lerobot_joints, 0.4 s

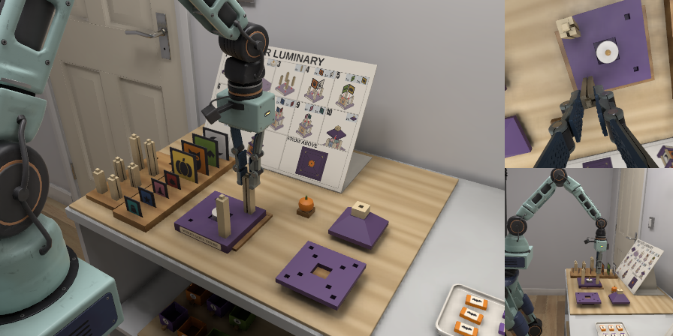R joints -12 34 -19 107 16 42 -16, 505 -21 921, 0 0 -100, -1 100 0, 17. Torso joints 388. Base. Camera -156 -507 1447, 69 50 -53, 57 -82 -3
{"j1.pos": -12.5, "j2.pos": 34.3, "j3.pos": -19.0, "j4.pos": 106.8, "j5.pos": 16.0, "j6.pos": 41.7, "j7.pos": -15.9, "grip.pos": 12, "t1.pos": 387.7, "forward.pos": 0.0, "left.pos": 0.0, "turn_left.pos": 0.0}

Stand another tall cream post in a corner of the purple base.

{"j1.pos": -12.2, "j2.pos": 34.6, "j3.pos": -18.7, "j4.pos": 106.9, "j5.pos": 16.2, "j6.pos": 41.2, "j7.pos": -16.1, "grip.pos": 25, "t1.pos": 387.6, "forward.pos": -0.2, "left.pos": 0.0, "turn_left.pos": 0.0}
